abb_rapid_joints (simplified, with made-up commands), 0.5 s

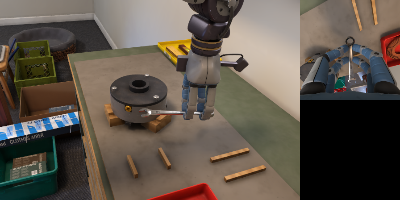R joints -3 27 89 0 64 113, 897 35 130, 0 0 -100, -34 -94 0, 7, tips 18 -10 146, 18 13 146, -18 13 146, -18 -10 146. Torso joints 293. Base. Camera 617 -377 483, 31 77 -56, 94 -35 4
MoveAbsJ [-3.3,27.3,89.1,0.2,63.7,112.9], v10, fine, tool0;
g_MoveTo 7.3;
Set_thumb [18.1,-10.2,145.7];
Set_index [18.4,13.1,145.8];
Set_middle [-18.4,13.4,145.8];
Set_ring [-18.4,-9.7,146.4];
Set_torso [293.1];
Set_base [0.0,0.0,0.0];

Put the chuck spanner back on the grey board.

MoveAbsJ [-3.0,22.4,98.5,0.1,59.4,57.4], v100, fine, tool0;
g_MoveTo 0.0;
Set_thumb [18.1,7.8,136.7];
Set_index [18.4,-9.0,135.2];
Set_middle [-18.4,-12.6,132.7];
Set_ring [-18.4,13.9,133.8];
